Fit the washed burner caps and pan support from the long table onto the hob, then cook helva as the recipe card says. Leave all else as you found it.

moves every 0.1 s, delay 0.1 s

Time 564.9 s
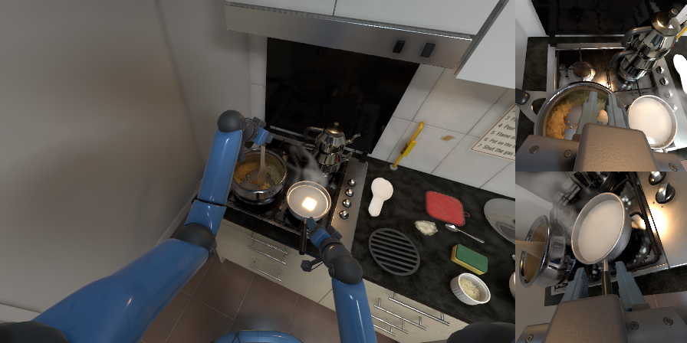C550 R549679341493557582576556467042e554650213 L510638407546570555577500436014e463629304 E500550

L497500510
L495500511
L492499512
L490499512
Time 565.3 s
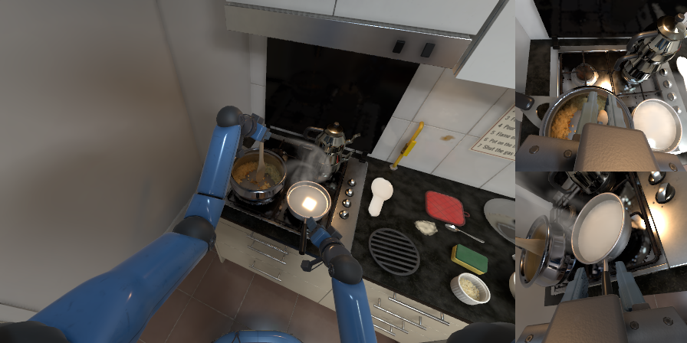C550 R549679341493557582576556467042e554650213 L508638412546570555577500436014e462626308 E500550

L487499512
L483500511
L480499508
L479499503
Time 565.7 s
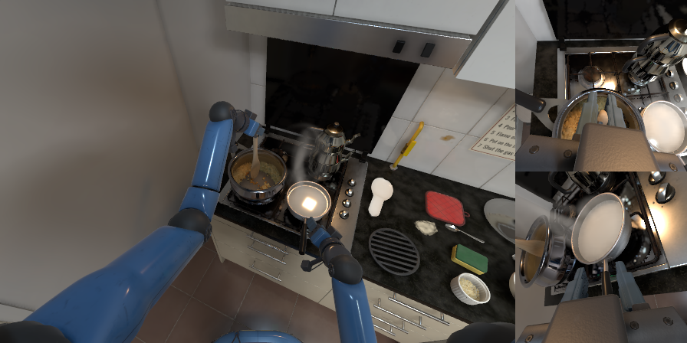C550 R549679341493557582576556467042e554650213 L501638417546570555577500436014e459624311 E500550

L479500497
L481500491
L485499484
L490499478
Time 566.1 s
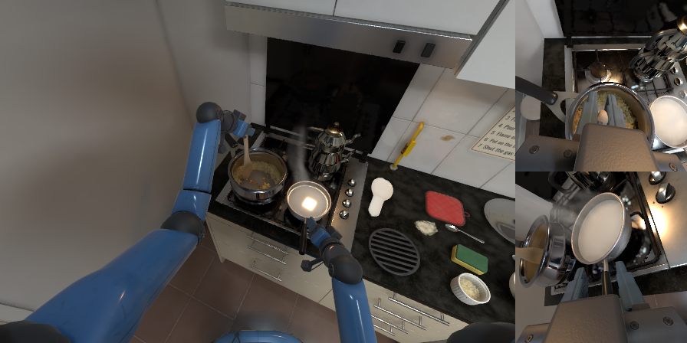C550 R549679341493557582576556467042e554650213 L493638413546570555577500436014e455628308 E500550

L498500475
L506500472
L515500471
L522499472
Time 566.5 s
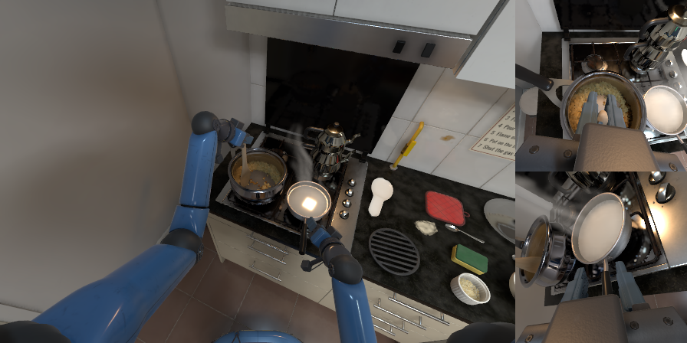C550 R550679341493557582576556467042e554650213 L495638401546570555577500436014e456635300 E500550

L528500477
L532500482
L534500489
L534500496
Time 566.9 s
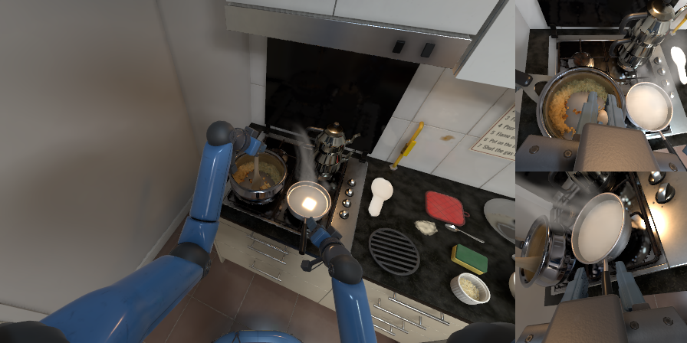C550 R549679341493557582576556467042e554650213 L510638393546570555577500436014e461637295 E500550

L531499505
L527500512
L520499519
L513499525
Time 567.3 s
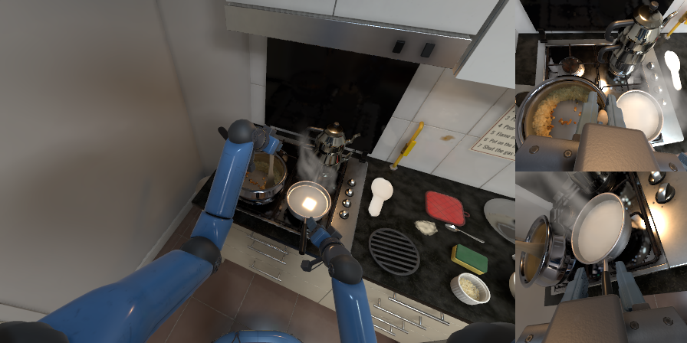C550 R549679341493557582576556467042e554650213 L520638398546570555577500436014e467633299 E500550

L504500529
L495500532
L486499533
L480499532
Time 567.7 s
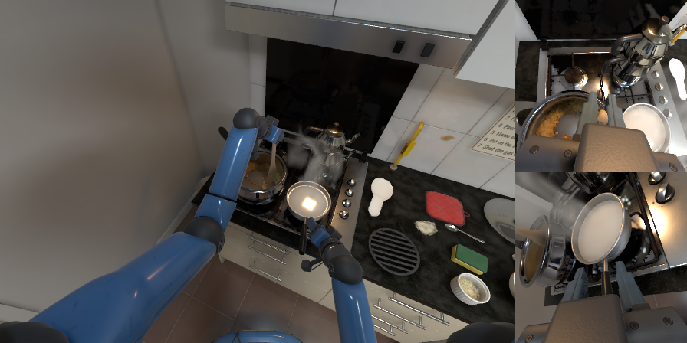C550 R549679341493557582576556467042e554650213 L519638412546570555577500436014e468624308 E500550

L473499529
L468499524
L465499517
L464499509
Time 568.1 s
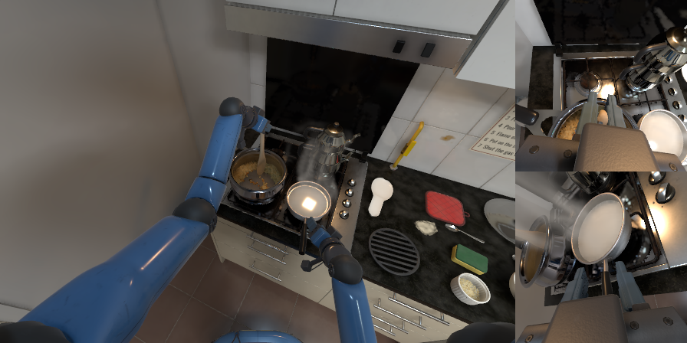C550 R549679341493557582576556467042e554650213 L506638422546570555577500436014e462618315 E500550

L465499501
L468500494
L474500486
L480499480
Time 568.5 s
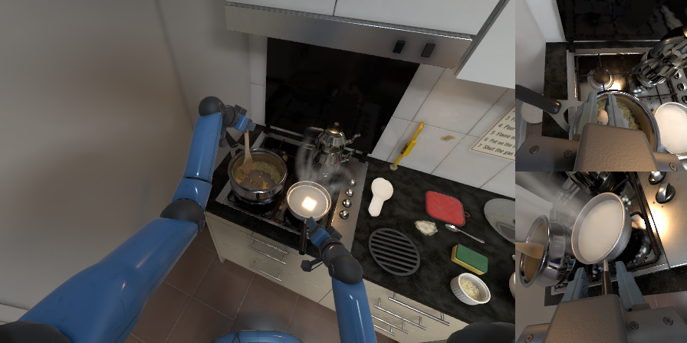C550 R549679341493557582576556467042e554650213 L492638420546570555577500436014e455622313 E500550

L488499474
L495500472
L499500482
L500500494
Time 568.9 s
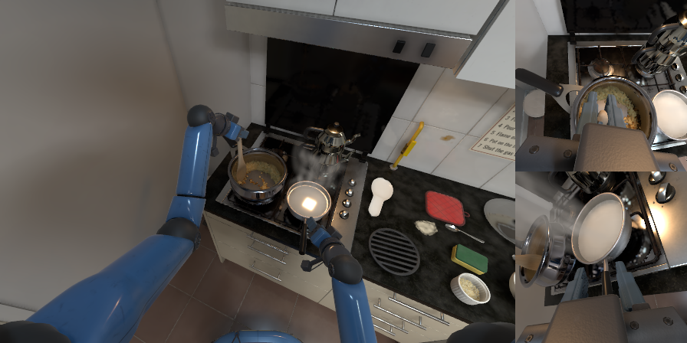C550 R549679341493557582576556467042e554650214 L488637410546570555577500436014e453630306 E500550

hold
hold
hold
hold
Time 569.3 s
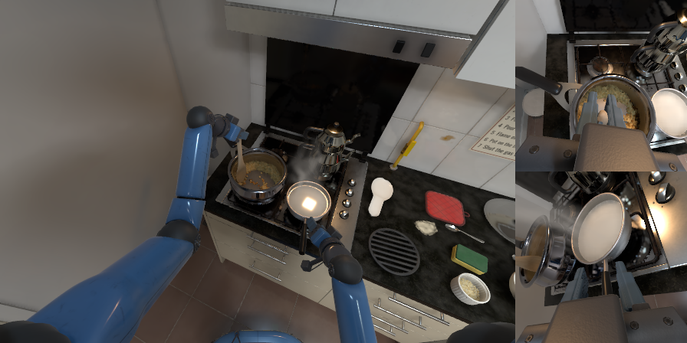C550 R549679341493557582576556467042e554650213 L488638410546570555577500436014e453630306 E500550

hold
hold
hold
hold
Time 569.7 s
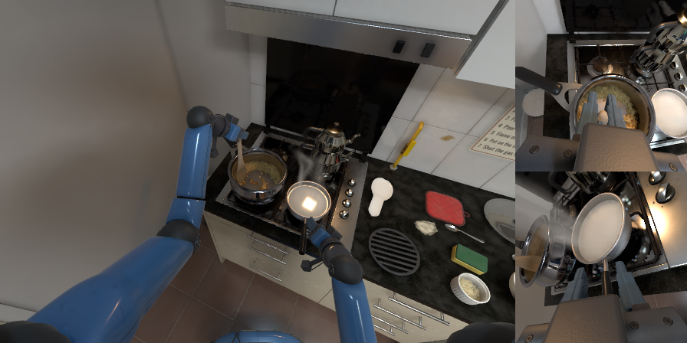C550 R549679341493557582576556467042e554650213 L488638410546570555577500436014e453630306 E500550

hold
hold
hold
hold
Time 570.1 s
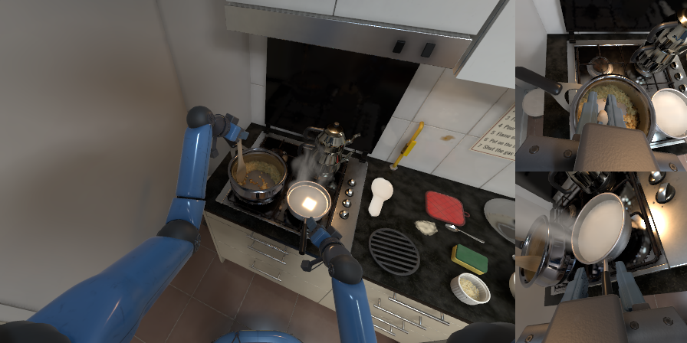C550 R549679341493557582576556467042e554650213 L488638410546570555577500436014e453630306 E500550

hold
hold
hold
hold
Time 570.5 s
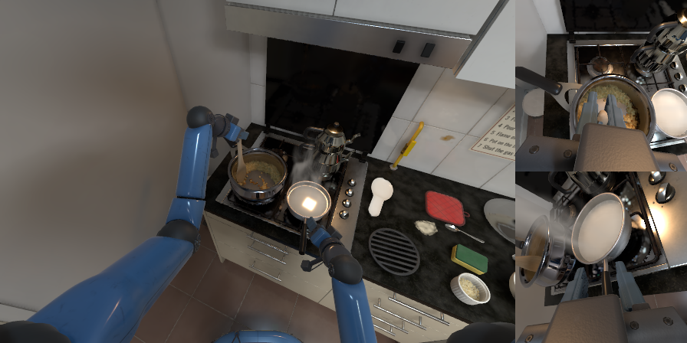C550 R549679341493557582576556467042e554650213 L488638410546570555577500436014e453630306 E500550

hold
L506499485500500499500
L513499471501500499500
L521500468
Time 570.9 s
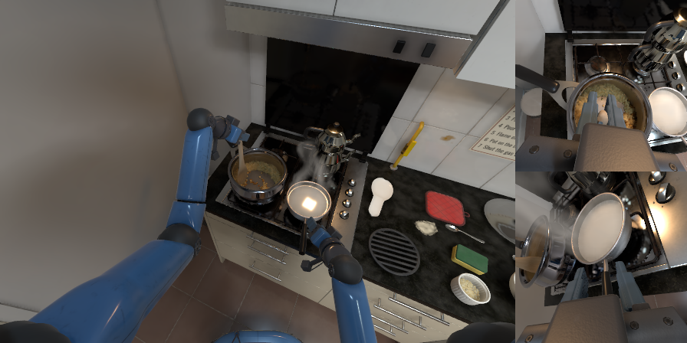C550 R550679341493557582576556467042e554650213 L491638404546569555577500436014e454634301 E500550

L527499470
L532499475
L534500483
L535501491
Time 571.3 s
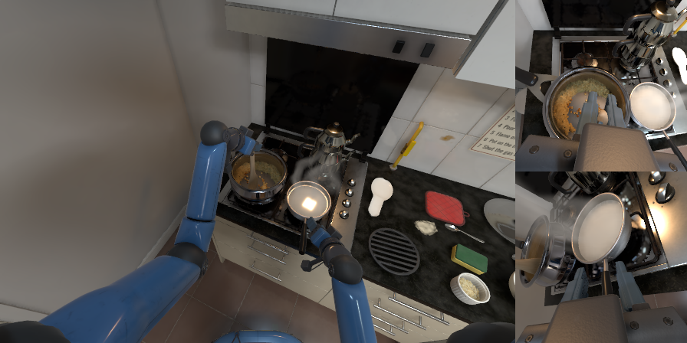C550 R549679341493557582576556467042e554650214 L504638394546569556577500436014e459638295 E500550

L534500498
L531499506
L527499513
L520499519
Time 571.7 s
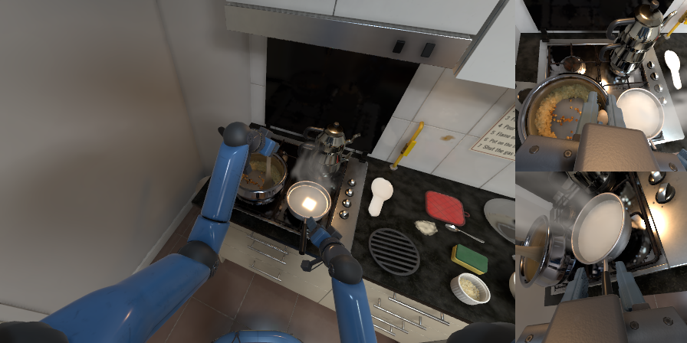C550 R549679341493557582576556467042e554650213 L518638396546569555577500436014e466635297 E500550

L513500525
L503500530
L495499532
L486499533
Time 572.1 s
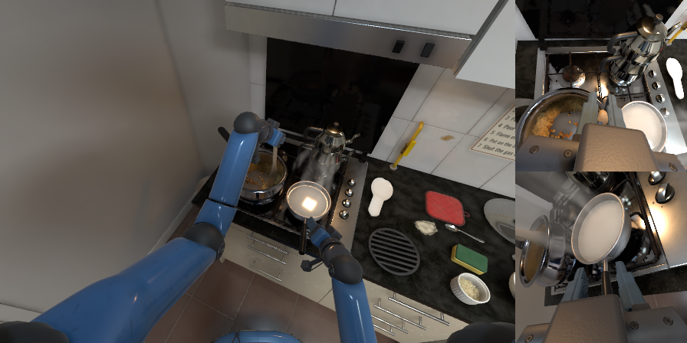C550 R549679341493557582576556467042e554650213 L520638408546569555577500436014e468627306 E500550

L479499532
L472499528
L469499522
L466500515
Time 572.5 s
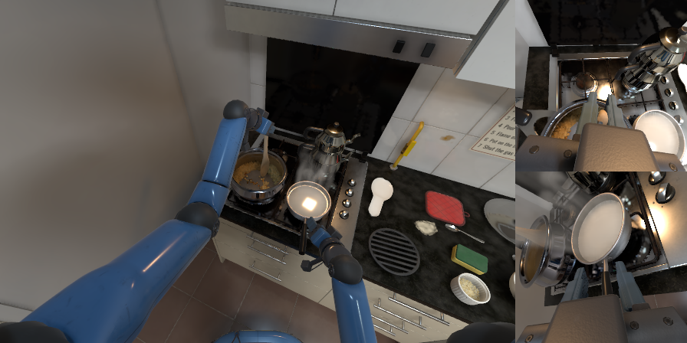C550 R549679341493557582576556467042e554650213 L510638421547569555577500436014e464619313 E500550

L465499508
L467499500
L471500493
L477500485
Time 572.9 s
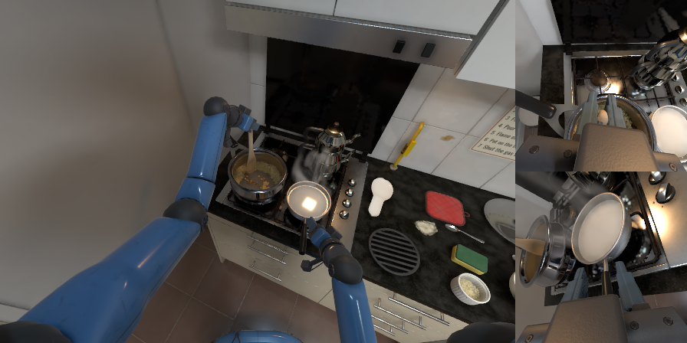C550 R549679341493557582576556467042e554650213 L495638422546569555577500436014e457621313 E500550

L484499479
L493499475
L501500472
L509500472
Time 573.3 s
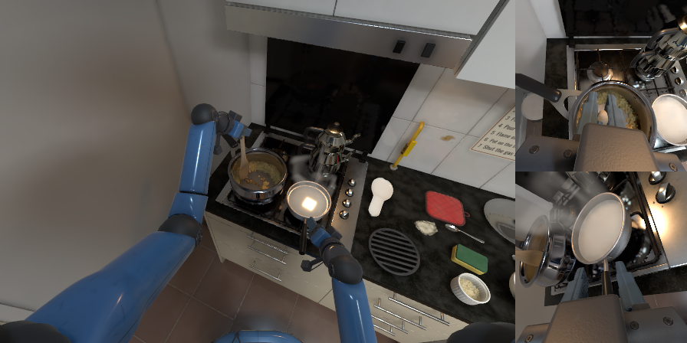C550 R550679341493557582576556467042e554650213 L492638410546569556577500436014e455630306 E500550

L515500474
L520500479
L524500483
L524500489
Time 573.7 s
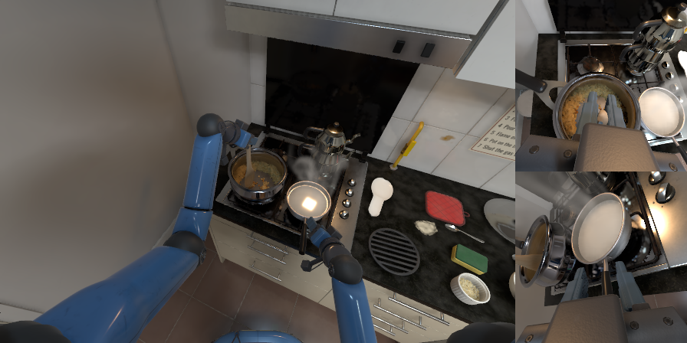C550 R549679341493557582576556467042e554650213 L499638401546569556577500436014e458635300 E500550

L522499495
L519499501
L515500505
L511500508
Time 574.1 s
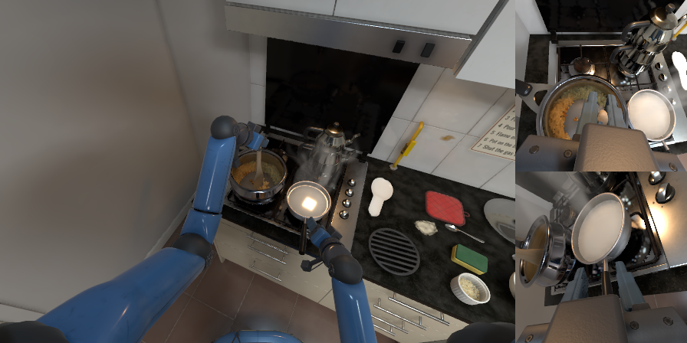C550 R549679341493557582576556467042e554650213 L508638401546569555577500436014e462634300 E500550

L507499510
L504499511
L501499511
L499500510
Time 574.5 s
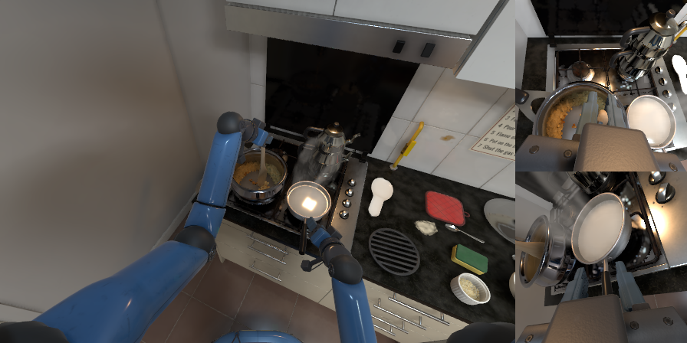C550 R549679341493557582576556467042e554650213 L510638406546569555577500436014e463630303 E500550

L498499510
L497499511
L495499511
L493500512
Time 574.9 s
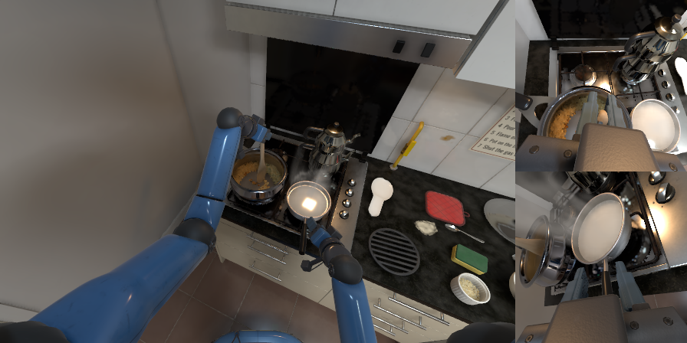C550 R549679341493557582576556467042e554650213 L509637411546569555577500436014e463627307 E500550

L490500512
L486499512
L483500511
L480500507
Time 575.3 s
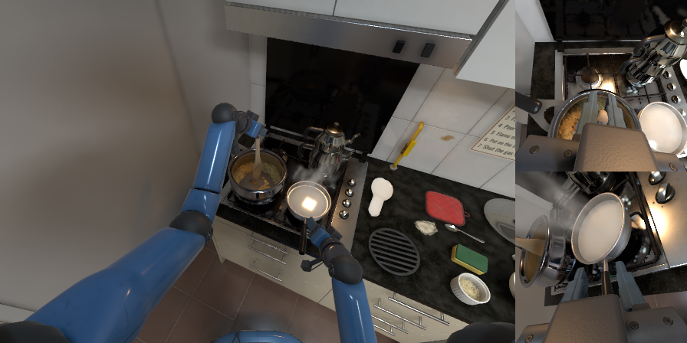C550 R549679341493557582576556467042e554650213 L503638416547569555577500436014e460624310 E500550

L479499503
L479499497
L481499491
L485500484
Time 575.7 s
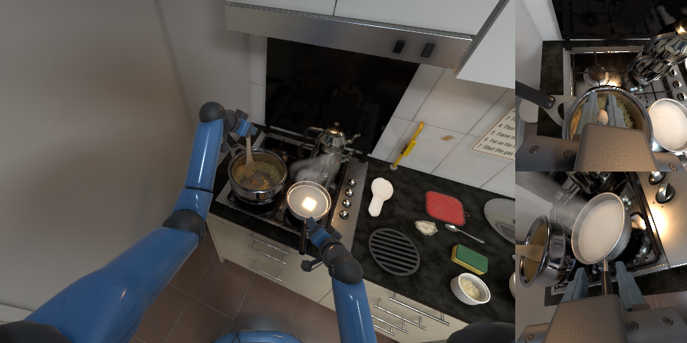C550 R549679341493557582576556467042e554650213 L493638414546569555577500436014e456626309 E500550

L491500479
L498500475
L506499472
L515499471
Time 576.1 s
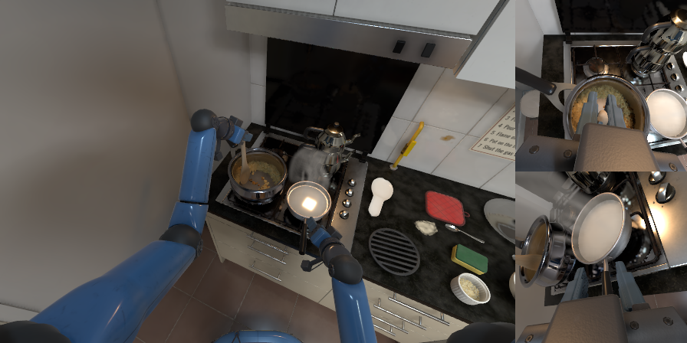C550 R550679341493557582576556467042e554650213 L493638405546569556577500436014e455633302 E500550

L522500472
L528500477
L532500482
L534500489
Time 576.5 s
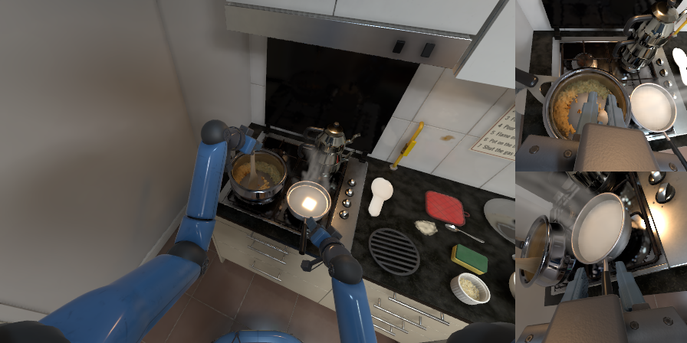C550 R549679341493557582576556467042e554650213 L504638394546569556577500436014e460638295 E500550

L534500496
L531499505
L526500512
L520500519
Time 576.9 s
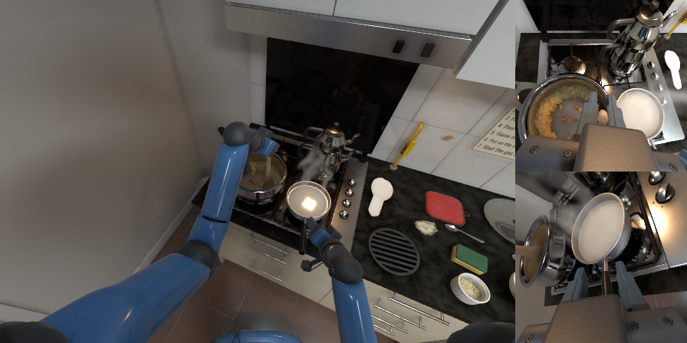C550 R549679341493557582576556467042e554650213 L518638396546569555577500436014e466635297 E500550

L513499525
L504499529
L495499532
L486499533
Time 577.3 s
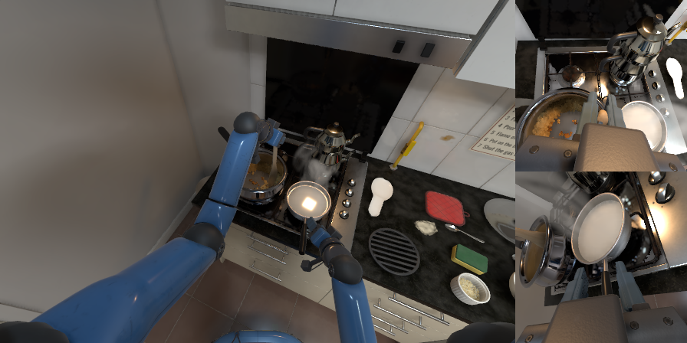C550 R549679341493557582576556467042e554650213 L520638408546569555577500436014e468627306 E500550

L480499532
L473500528
L468499523
L465499516
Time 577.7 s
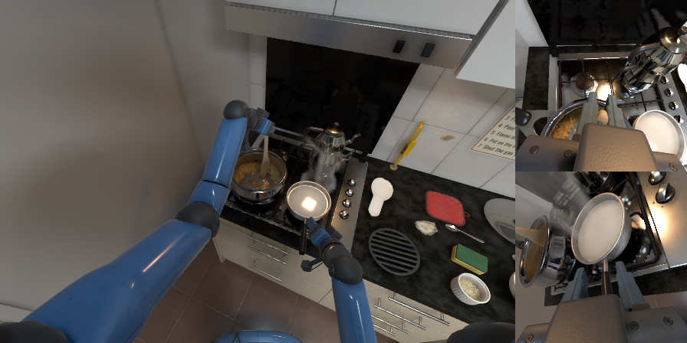C550 R549679341493557582576556467042e554650213 L510638421547569555577500436014e464619314 E500550

L464499510
L466500502
L469499495
L474500486
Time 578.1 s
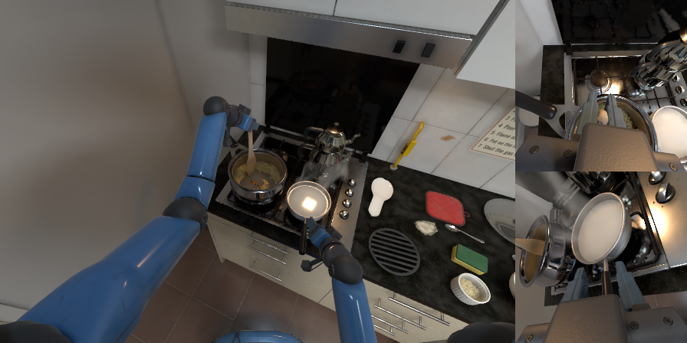C550 R549679341493557582576556467042e554650213 L495638422546569555577500436014e456620314 E500550

L480499479
L487500474
L494500472
L499500482
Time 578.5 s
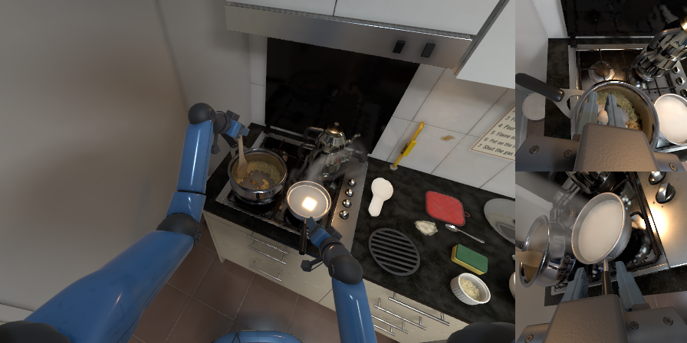C550 R549679341493557582576556467042e554650213 L488638412546569556577500436014e453629306 E500550

L501500494
L501500500
hold
hold
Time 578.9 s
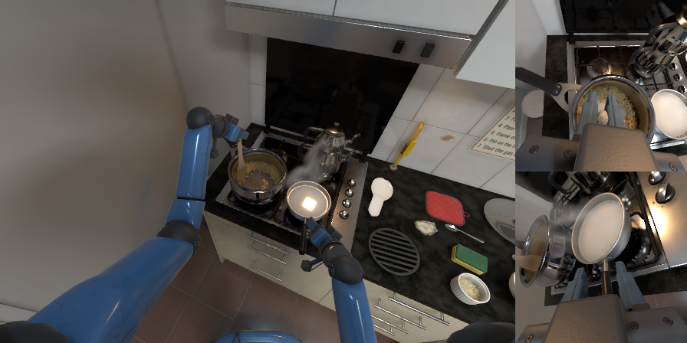C550 R549679341493557582576556467042e554650213 L488638410546569555577500436014e453630305 E500550

hold
hold
hold
hold
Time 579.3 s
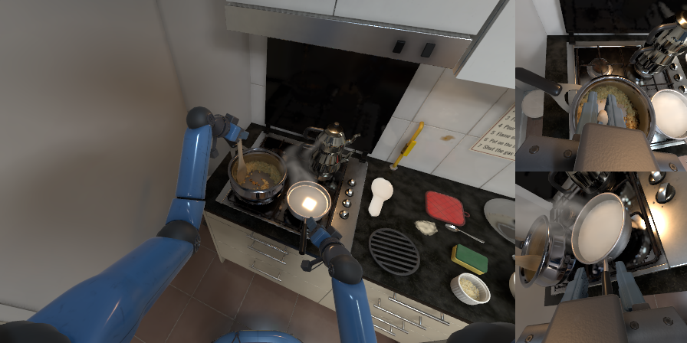C550 R549679341493557582576556467042e554650213 L488638411546569555577500436014e453630306 E500550

hold
hold
hold
hold
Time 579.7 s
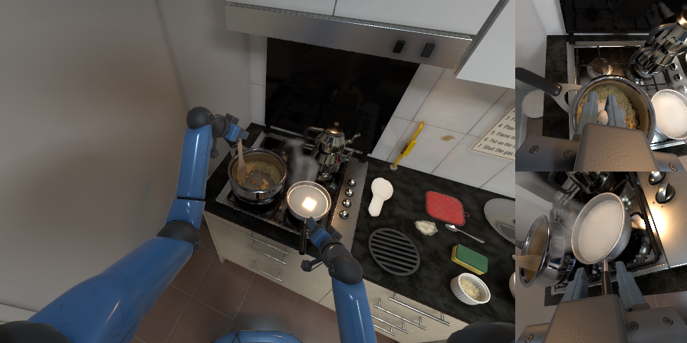C550 R549679341493557582576556467042e554650213 L488638411546569555577500436014e453630305 E500550

hold
hold
hold
hold
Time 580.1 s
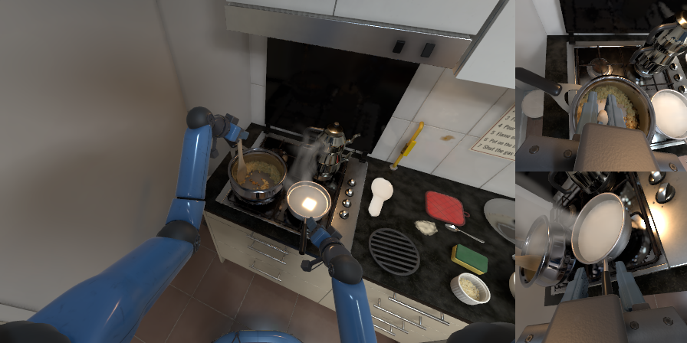C550 R549679341493557582576556467042e554650213 L488638411546569555577500436014e453630306 E500550

hold
hold
L506499485
L513499471
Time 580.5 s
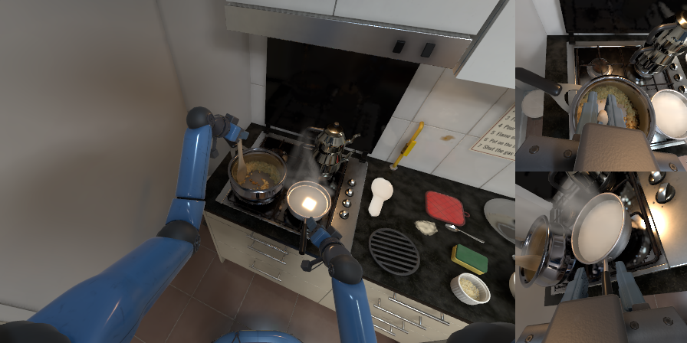C550 R549679341493557582576556467042e554650213 L489638408546569555577500436014e454632304 E500550

L520500467
L526499470
L532500475
L534500483
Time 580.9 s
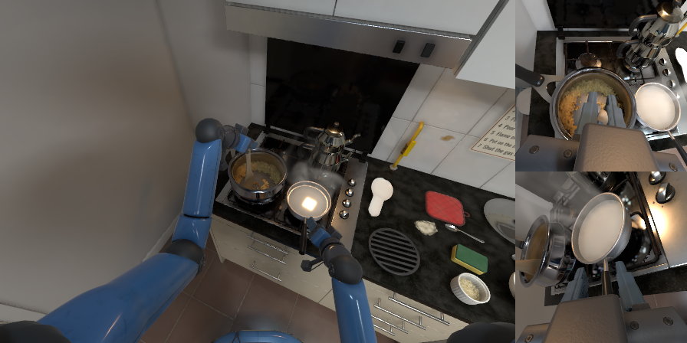C550 R549679341493557582576556467042e554650214 L500637395546569556577500436014e458638296 E500550

L535500491
L535500498
L531500506
L526499512
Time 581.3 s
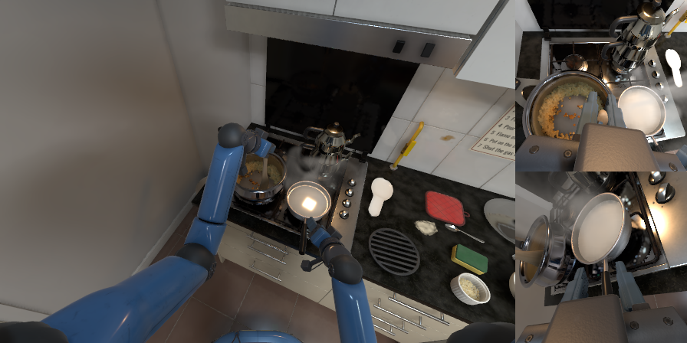C550 R549679341493557582576556467042e554650213 L515638394546569556577500436014e465636296 E500550

L520499519
L513500525
L503500530
L495499533
